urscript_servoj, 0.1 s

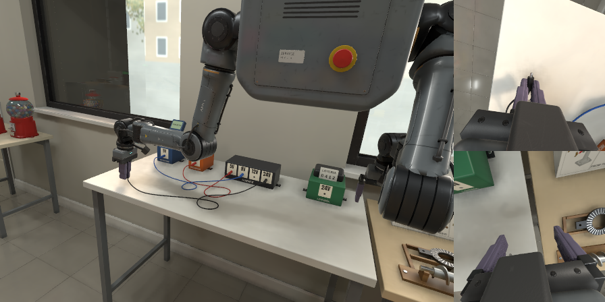R joints -39 -7 9 137 -32 -85 22, 245 -236 915, 21 0 -98, 0 -100 0, 94. L joints 1 8 79 86 15 -88 2, 97 699 836, -1 9 -100, 100 10 0, 11. Torso joints 542. Base. Camera -631 -61 1284, 88 37 -30, 40 -91 7
servoj([-0.6861, -0.1161, 0.1505, 2.3981, -0.5617, -1.4844, 0.3761]) # right
rq_move(0) # right
servoj([0.0110, 0.1361, 1.3791, 1.4958, 0.2569, -1.5434, 0.0326]) # left
rq_move(225) # left
set_torso([0.542])
set_base([0.000, 0.000, 0.0000])

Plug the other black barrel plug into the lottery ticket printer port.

servoj([-0.6865, -0.1169, 0.1509, 2.3984, -0.5618, -1.4843, 0.3751]) # right
servoj([-0.0145, 0.0526, 1.2979, 1.6254, 0.2505, -1.5880, 0.0276]) # left
rq_move(255) # left
set_base([0.000, 0.000, -0.0002])
